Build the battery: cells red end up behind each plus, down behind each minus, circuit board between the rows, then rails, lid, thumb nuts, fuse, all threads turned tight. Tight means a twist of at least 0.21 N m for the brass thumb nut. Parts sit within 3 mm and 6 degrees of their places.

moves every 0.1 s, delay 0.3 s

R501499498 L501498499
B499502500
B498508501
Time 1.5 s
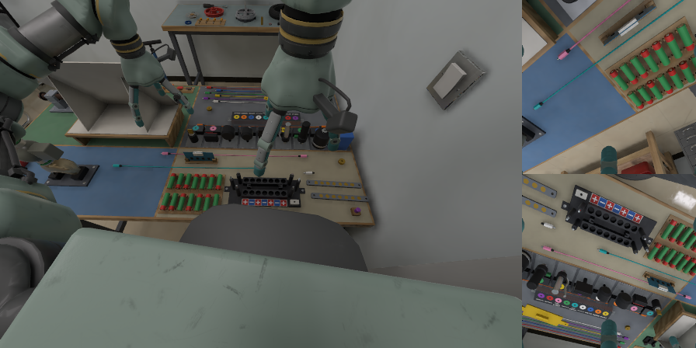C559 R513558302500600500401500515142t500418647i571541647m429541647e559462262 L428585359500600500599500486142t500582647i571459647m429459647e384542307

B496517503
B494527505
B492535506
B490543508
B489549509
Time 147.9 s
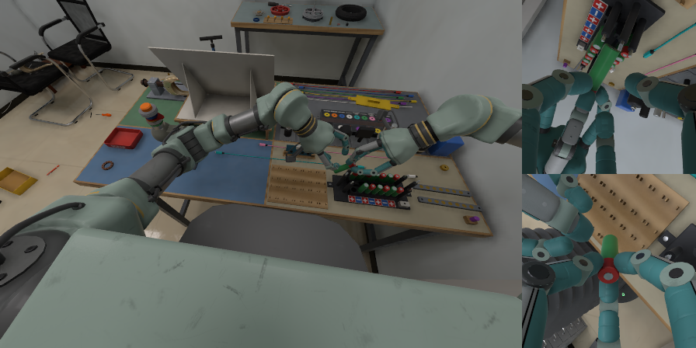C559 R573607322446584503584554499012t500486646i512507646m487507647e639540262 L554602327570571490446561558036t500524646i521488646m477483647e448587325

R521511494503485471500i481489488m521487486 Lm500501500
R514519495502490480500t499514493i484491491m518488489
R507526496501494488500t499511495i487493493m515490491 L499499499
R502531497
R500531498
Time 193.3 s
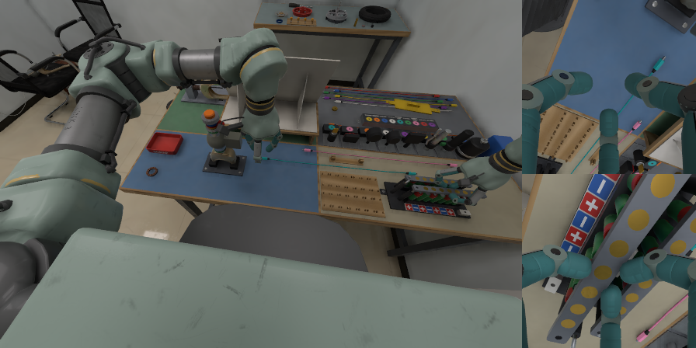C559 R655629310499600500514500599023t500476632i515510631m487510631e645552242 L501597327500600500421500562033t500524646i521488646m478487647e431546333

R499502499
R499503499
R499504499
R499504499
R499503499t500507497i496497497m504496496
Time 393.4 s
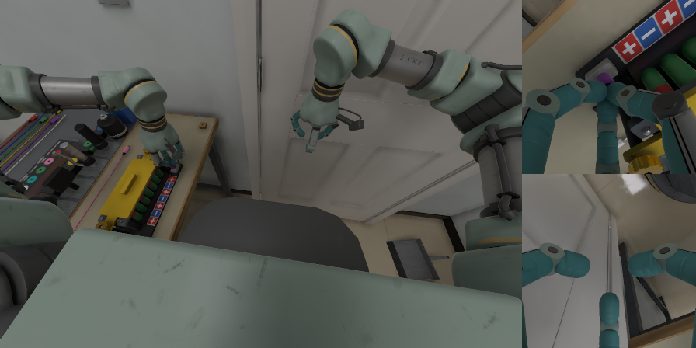C559 R536593333501600500404501470036t500474632i523512632m478513632e600545307 L428613329483598493475489404000t500506646i509494645m495495646e378537300

L501500499
L501501499
L500503499
L500504499t500498499
L500506500
L500507500
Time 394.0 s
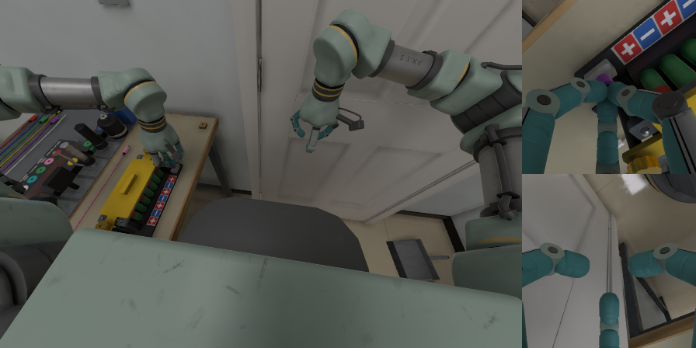C559 R536593333501600500404501470036t500474632i523512632m478513632e600545307 L428613329483598493475489404000t500506646i509495644m494495646e378537300

Lt500496498i499500500m505504497
L499507499t500494497i498500500m507505496
Lt500493497i497501500m508505496
Lt500492496i496501499m509506495
Lt500491496i495502498m510506494
Lt500490495i494502497m511507493
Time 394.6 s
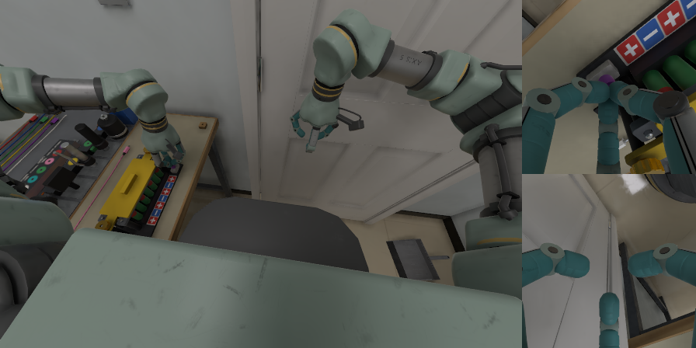C559 R536593333501600501404501470036t500474632i523512632m478513632e600545308 L428614329483598493475489404000t500508646i508497643m493495646e378537301

Li493503497m512508492
Lt500489494i492503496m513508491
Lt500488494i491504496m514509491
L500507500t500487493i490505495m515509490
Li489505494m516510489
L500508501t500485492i488506493m517510488
L500510501t500484491i488506493m518511487
L500511501i487506493m519511487
L500512501t500483490i486507492m520512486
L499512501t500484491i490505494m519511487
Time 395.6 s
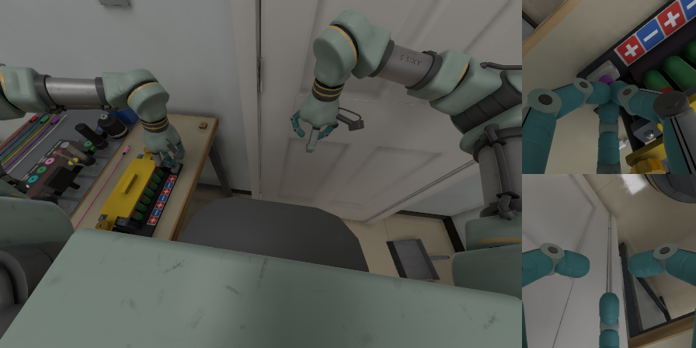C559 R536593333501600501404501470036t500474632i523512632m478513632e600545308 L428614330482598493475488404000t500508647i507497642m493496646e379537302

Lt500488494i495502498m514508492
Lt500492497i500499501m508505496
Lt500493497i501498502m507504497
hold
hold
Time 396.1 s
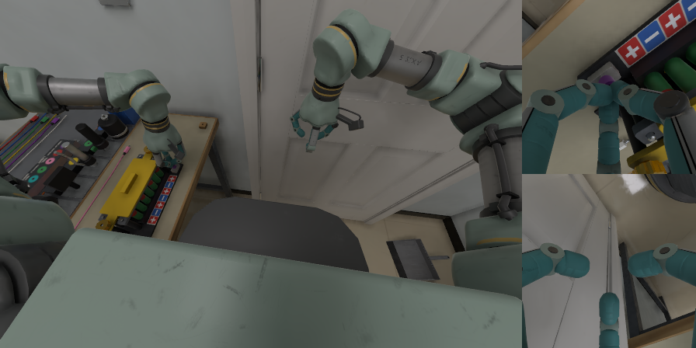C559 R536593334501600501404501470036t500474632i523512632m478513632e600545308 L428614330482598493475488404000t500508647i505499642m494496646e379538303

L497510500
L497508501
L497507502
L498505502
L498505503
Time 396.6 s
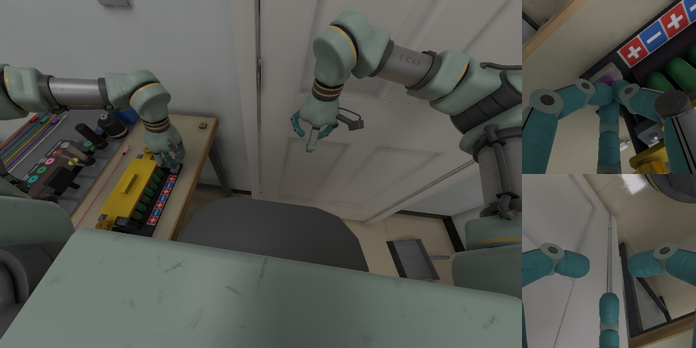C559 R536593333500600501404501470036t500474632i523512632m478513632e600545308 L428614330482598493475488404000t500510647i506498642m494497646e379538303

L498505504
L499505505
hold
hold
hold
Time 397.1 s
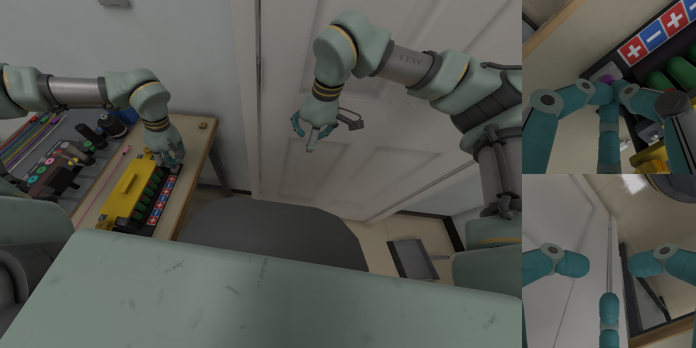C559 R536593333501600501404501470036t500474632i523512632m478513632e600545308 L428614330483598492475488404000t500510647i506498642m494497646e379537303

hold
L499503502
L498501501
L498498500
L498496498m506504496
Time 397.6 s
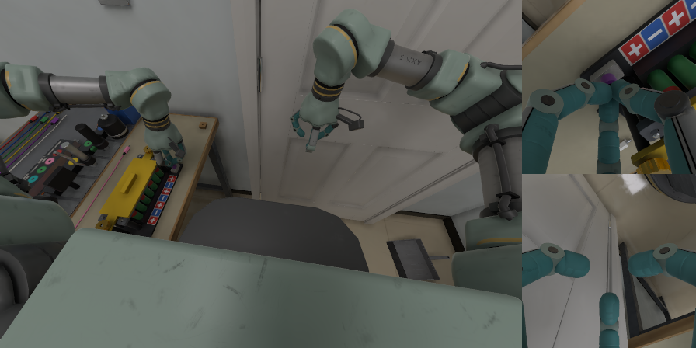C559 R536593333501600501404501470036t500474632i523512632m478513632e600545308 L429614331482598492475487404000t500510647i506498643m494496646e380537303

L498494496
L498494496t500494497
L499494497t500499499i502498501m501502498
Lt500508500i507495502m493497500
Lt500513500i511493503m488494500
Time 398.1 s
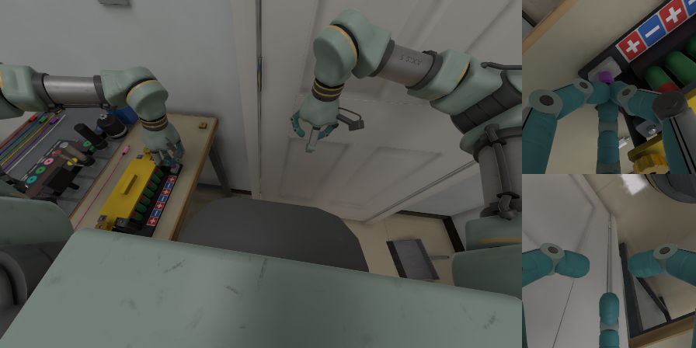C559 R536593333501600500404501470036t500474632i523512632m478513632e600545307 L428613329483598493475489404000t500507647i507497644m495496646e379537301

L501499499t500513500m488494501
Lt500508500
hold
hold
hold
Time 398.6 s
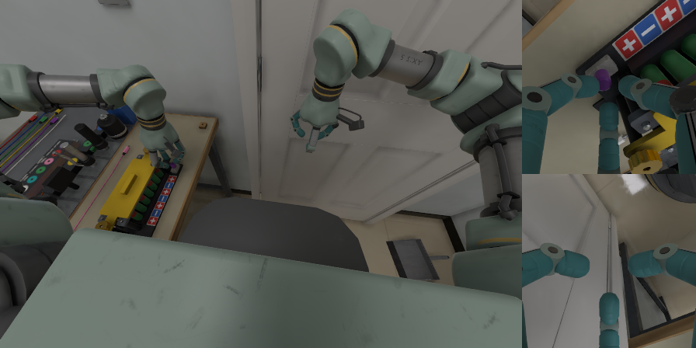C559 R536593333501600500404501470036t500474632i523512632m478513632e600545307 L428612329483598493475489404024t500521646i517490647m483490646e378536300

L501501499
L501504499
L501508499
L501509499
L501507499
L500504499
L500501499
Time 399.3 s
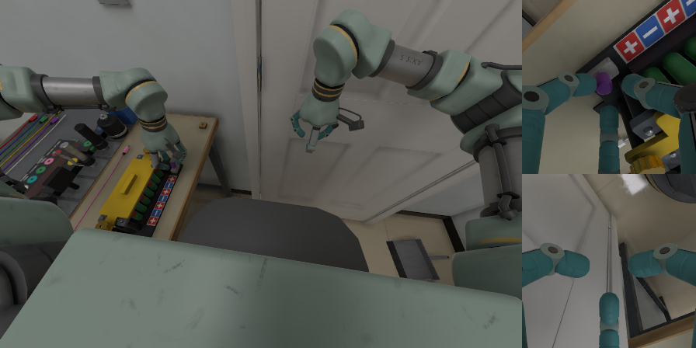C559 R536593333501600500404501470036t500474632i523512632m478513632e600545307 L428615329483598493475489404026t500521646i518489647m482490647e379538301

hold
hold
Lt500495500i495503500m505503500
hold
hold
Lt500495500i499500499m505503499
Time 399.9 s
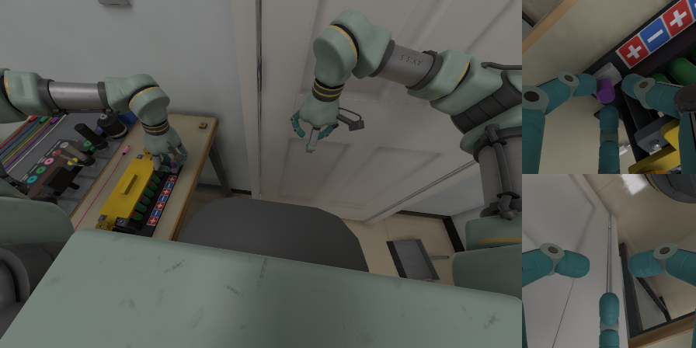C559 R536593333501600500404501470036t500474632i523512632m478513632e600545307 L428617329483598493475489404026t500521646i518489647m482490647e379538301

Lt500495500m505503500
Li500500499
Lt500495500m504502500
Lt500494497i491505496m508504495
Lt500483490i476514485m522512484
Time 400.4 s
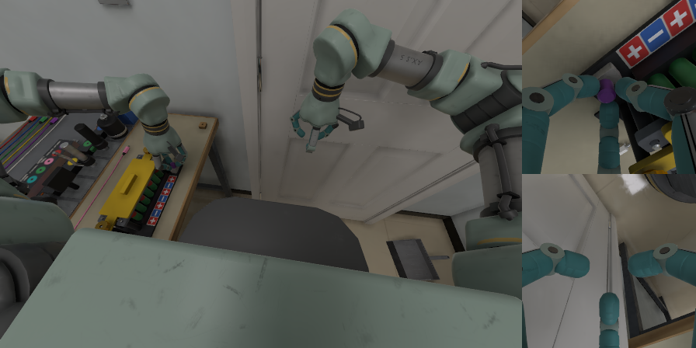C559 R536593333501600500404501470036t500474632i523512632m478513632e600545307 L428617329483598493475489404014t500514647i516491647m489494647e378538301

Lt500474481i465520472m532519470
Lt500473480i464521468m534519467
Lt500479486i469518476m528516476
Lt500483489i473516480m524513481
hold
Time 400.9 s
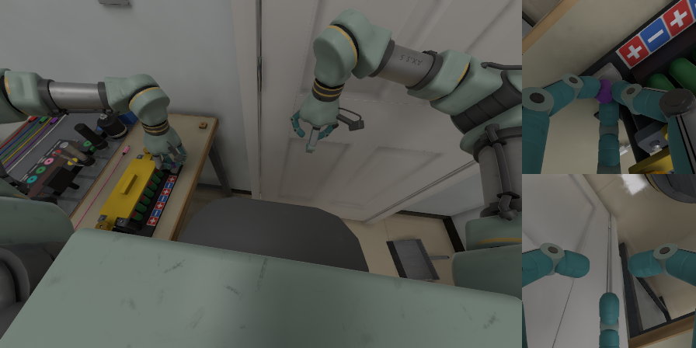C559 R536593333501600500404501470036t500474632i523512632m478513632e600545307 L428617329483598493475489404008t500510645i514491646m492495645e379539301

hold
hold
hold
L501497498
hold
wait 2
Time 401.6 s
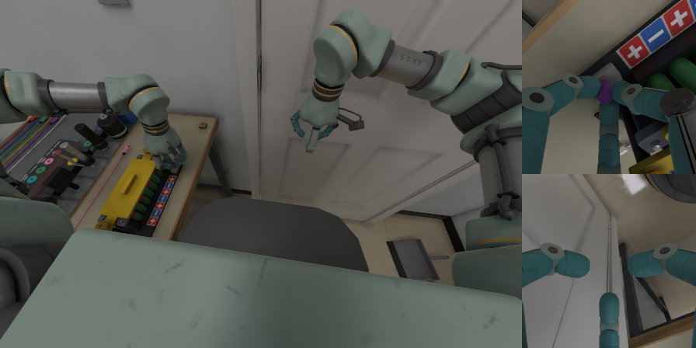C559 R536593333501600500404501470036t500474632i523512632m478513632e600545307 L428617329483598493475489404009t500510645i515491646m491495645e379539301

L500497498
L499497498
L499498498
L498499497t500480487i469518476m528514478
L498500497t500477485i466519473m530516474
L498501498t501475482i464521468m533517469
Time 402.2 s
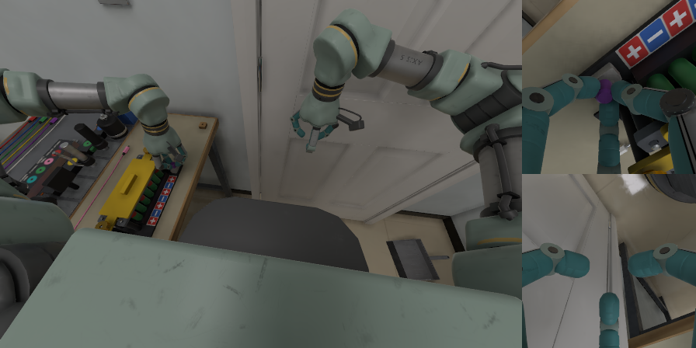C559 R536593333501600500404501470036t500474632i523512632m478513632e600545307 L427616329483598493475489404009t500510645i515491646m491495645e378538301

L499501498m533517470
L499501498i464521470
Lt501475483
hold
hold
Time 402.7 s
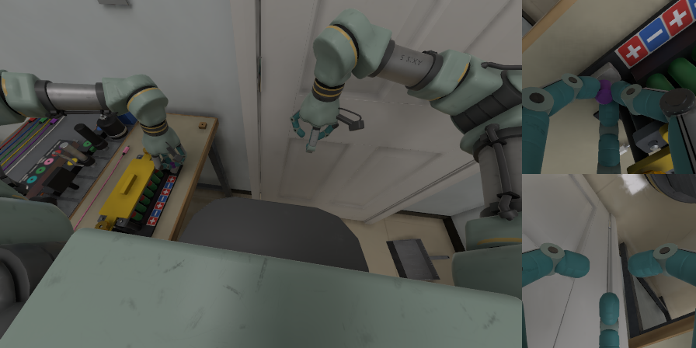C559 R536593333501600500404501470036t500474632i523512632m478513632e600545307 L427617329483598494474489404008t500510645i514491646m492495645e378539300

Lt501480488i469518477m528514478
Lt501486492i475514484m522510485
Lt501489495i479512488m518507489
Lt501492496i482510490m515505491
Lt501493497i484509492m513504493
Lt501494497i486508493m511503494
Lt501495497i487507493m510503495
Lt501496498i488507494m509502496
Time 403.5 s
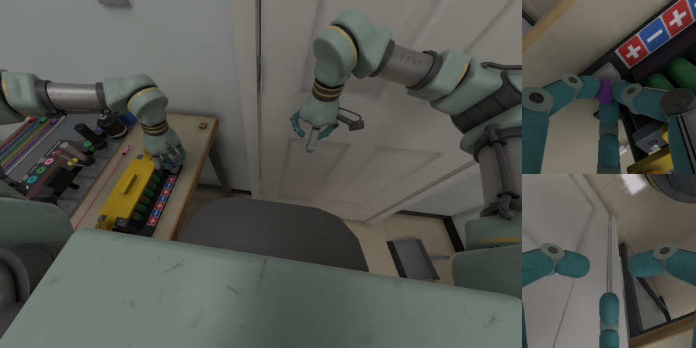C559 R536593333501600500404501470036t500474632i523512632m478513632e600545307 L427617329483598493474489404009t500511645i515491646m491495645e378539300

Lt501496498i488506494
Li489506495m508501497
Lt501497498
Lt501494497i485508492m511503494
L499502498t501486493i477513486m520508487
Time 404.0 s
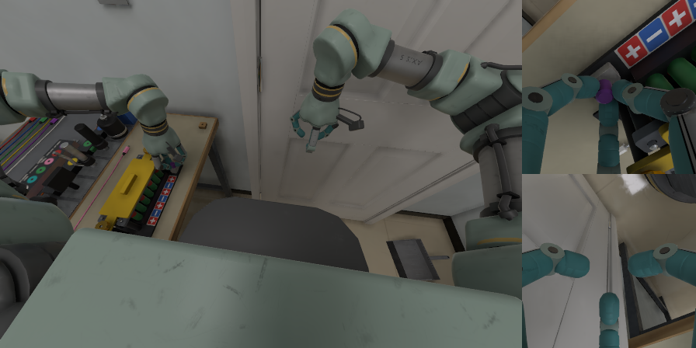C559 R536593333501600500404501470036t500474632i523512632m478513632e600545307 L427617329483598493475489404010t500511646i515491646m491494646e378539300

Lt501479487i469518476m529513477
Lt501479487i469518476
Lt501480487i468518476m528513478
L499502498t501481488i469517478
L499503498t501481488
L498505498t501481488
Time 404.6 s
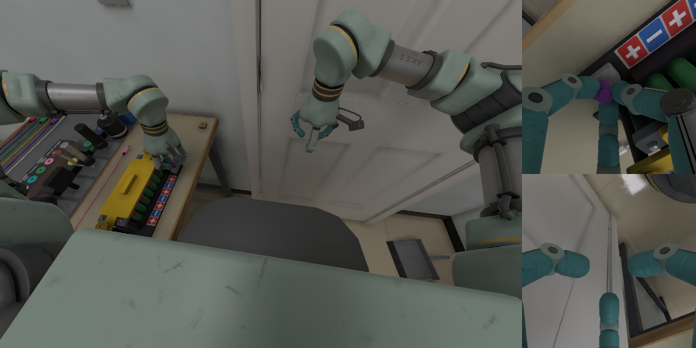C559 R536593333501600500404501470036t500474632i523512632m478513632e600545307 L427617329483598493475489404008t500510645i515491645m492495645e378539300

L498507498
L498508498t501481488i469518477
L498509498t501481488m528512479
Lt501481488
L497508498t500480487i470518479m526516479
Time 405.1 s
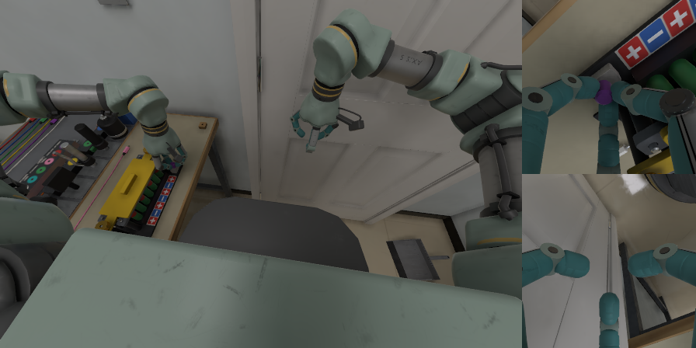C559 R536593333501600500404501470036t500474632i523512632m478513632e600545307 L427617329483598494475489404008t500510645i515491645m492495645e378539301

hold
hold
L498506498t500483490i474515483m523513483
L498503498t500485491i476514485m521512485
L499500498t500486492i478513487m519510487
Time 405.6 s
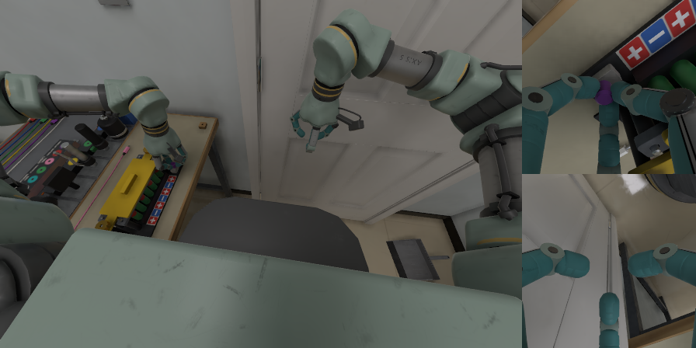C559 R536593333501600500404501470036t500474632i523512632m478513632e600545308 L427618330483598494474490404008t500510644i515491645m492496644e378539301

L500497498t500487493i480512488m517510488
L500496498t500488494i480511490m516509490
Lt500491496i485508493m512507493
L501497498t500497498i495503498m504502498
Lt500500499i500500499m500500499
Lt500502499i502499499m499499499
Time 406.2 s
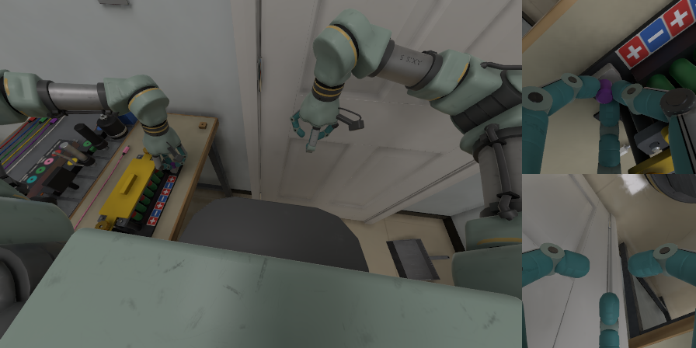C559 R536593333501600500404501470036t500474632i523512632m478513632e600545307 L427617329483598493475489404009t500511645i515491646m491495645e378539300

Lt500503499i502499499m498499499
Li502499500m498499500
Lt500502500m498499500
hold
Lt500503501i499500500m496497501
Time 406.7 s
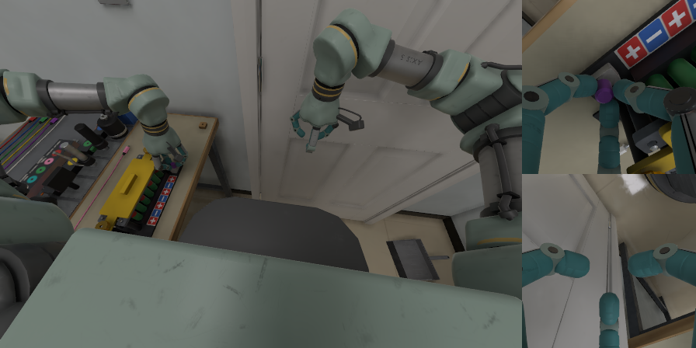C559 R536593333501600500404501470036t500474632i523512632m478513632e600545307 L427617329483598493475489404015t500514645i518490646m489494645e378539301

L501497499t500504501i498501500m496497501
L501495499t500504501m496497501
L501495498t500503501i499501501
L501496498
L500497498
hold
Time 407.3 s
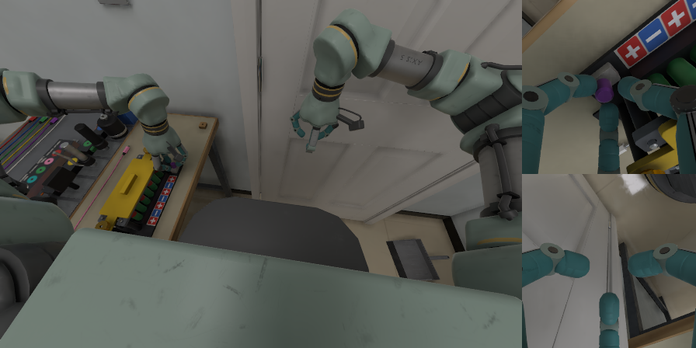C559 R536593333501600500404501470036t500474632i523512632m478513632e600545307 L427616329483598493475489404022t500519646i517490646m484491646e378538301

Lt500496500i497502499m503502500
Li499501499
Lt500496500m503502500
Lt500496500m504502500
Lt500496500m504502500
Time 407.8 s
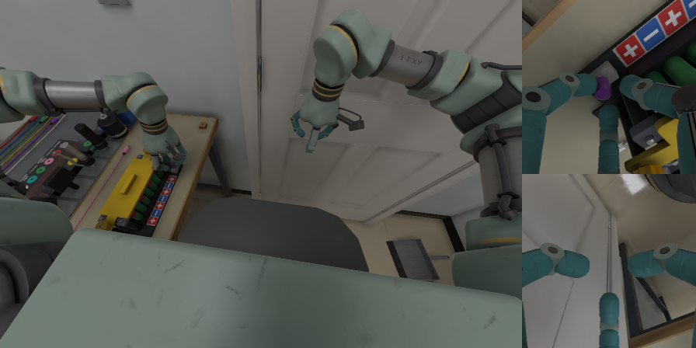C559 R536593333501600500404501470036t500474632i523512632m478513632e600545307 L427615329483598493475489404021t500518646i517490647m484491646e378538300

Lt500496501
Lt500496500m504502500
Lt500495500m504502500
Lt500494500m504502500
Lt500497498i495503498m503502498
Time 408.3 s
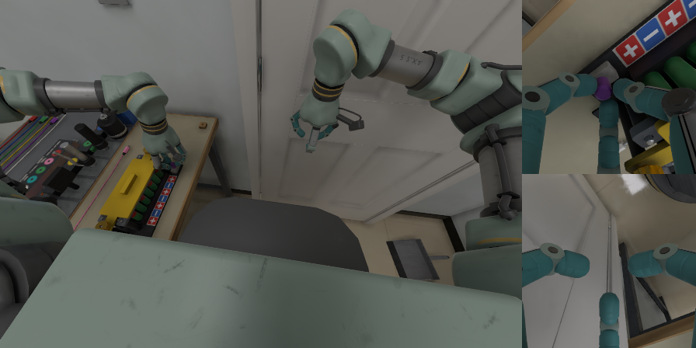C559 R536593333501600500404501470036t500474632i523512632m478513632e600545307 L427615329483598493475489404014t500512647i518490647m489494646e378538300

Lt500493496i489507495m509506494
Lt500489492i483510491m515509489
Lt500488493i483510491
Lt500492496i488506494m510505494
hold
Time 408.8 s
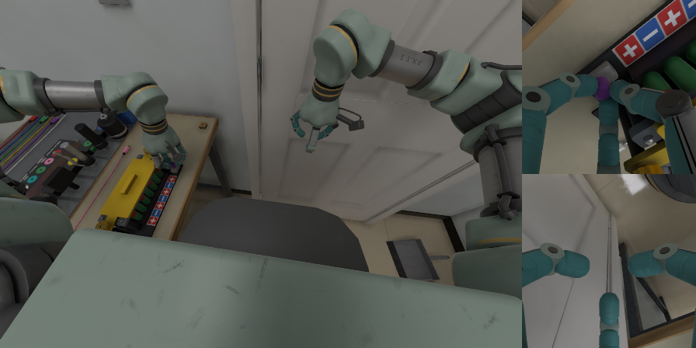C559 R536593333501600500404501470036t500474632i523512632m478513632e600545307 L427615329483598493475489404009t500509646i516491646m492495646e378538301

hold
Lt500490494i486508492m513506492
L500499499i485509492m513507492
L500501499
L499502500
L499503500t500489494i484509491m515507491
L498505499t500487493i482510490m517508490
L498506499t500485492i480511488m518509488
L498507499t500484491i479511487m519509487
Li479511488
Lt500485491
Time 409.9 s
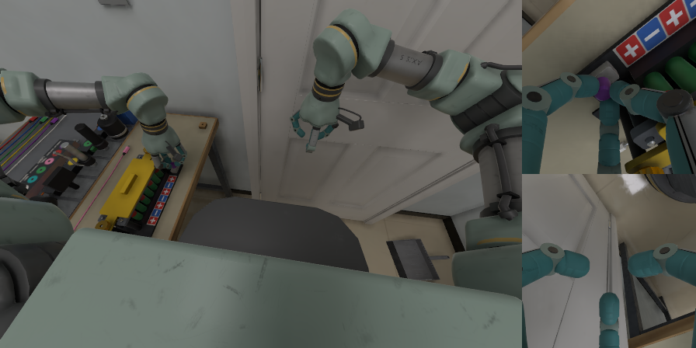C559 R536593333501600501404501470036t500474632i523512632m478513632e600545307 L427616329483598493474489404008t500509646i516491646m492496645e378539301

L498506499
hold
hold
L498507499t500482490i475513485m522510485
L497508499t500481489i475514484m523510484
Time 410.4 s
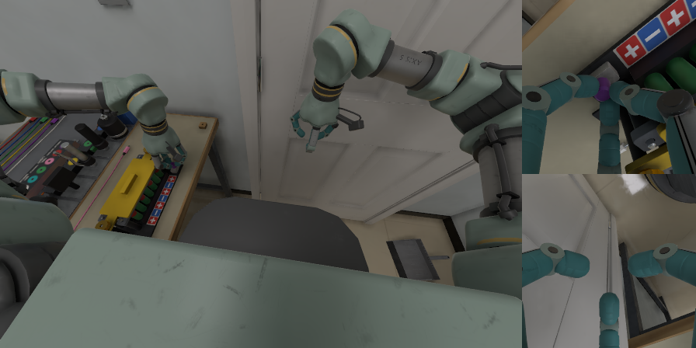C559 R536593333501600500404501470036t500474632i523512632m478513632e600545308 L427616330483598493474489404008t500509645i516491645m492496645e378539301

L497510499m523513483
L496511499
L496512499
L496510499m523512483
L497509499
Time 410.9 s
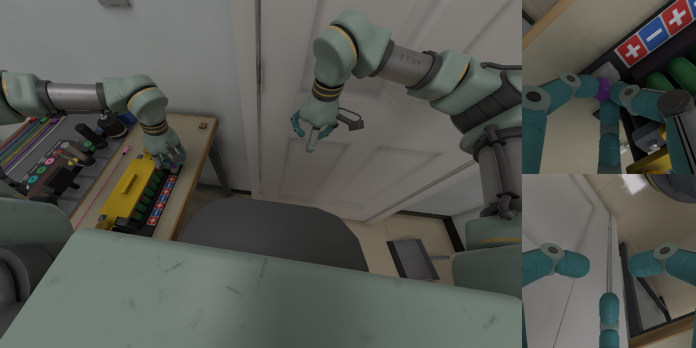C559 R536593333501600501404501470036t500474632i523512632m478513632e600545308 L426617330483598493474489404008t500509645i516491645m492497645e377539301

L497509499
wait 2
L498507499
L498506499
L499504499
L499501499
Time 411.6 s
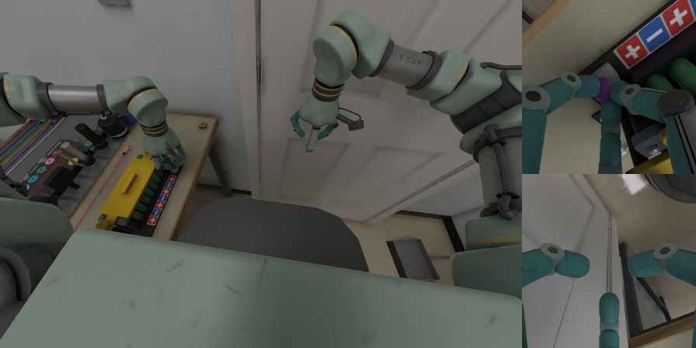C559 R536593333501600501404501470036t500474632i523512632m478513632e600545308 L426618330483598493475489404008t500509646i516492644m492497645e377539301

L500499499
L501498499
L501497499
L501496499m521509485
Lt500481488i474515483m521508485
hold
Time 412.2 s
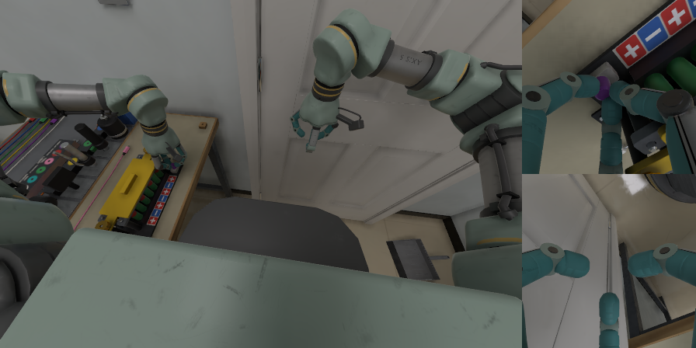C559 R536593333501600500404501470036t500474632i523512632m478513632e600545307 L427617329483598493475489404006t500509646i516492645m493499644e378539300

Lt500482489m521510484
Lt500484491i477514485m519508486
Lt500488493i481511489m515506490
Lt500491495i486509492m511504493
Lt500497498i495503498m504502498
Lt500501500i501500500m499500500
Lt500502500i501499500m498499500
Lt500502500i502498500m497498500
Lt500503499i503498499m497498500
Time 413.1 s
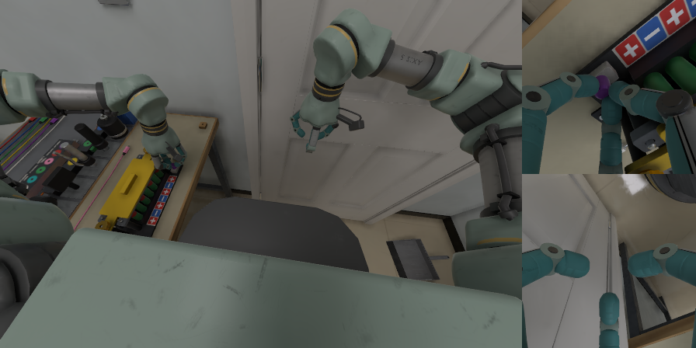C559 R536593333501600500404501470036t500474632i523512632m478513632e600545307 L427616329483598493475489404008t500510646i517491646m493499644e378539300

Lm497498500
Lt500505500i501499500m496497501
Li498501501
Li496502500
Li495503500
Lm499499500
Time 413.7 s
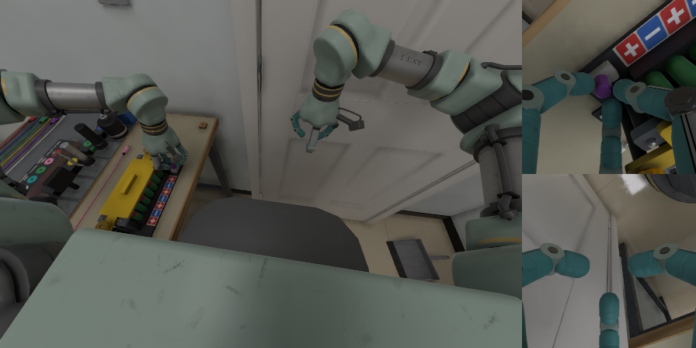C559 R536593333501600500404501470036t500474632i523512632m478513632e600545307 L427616329483598493475489404016t500514645i520489646m489496644e378539300

L501497499
L502493499
L503488499i497502499
L504478500
L506468501t500501500i499500499m499499500
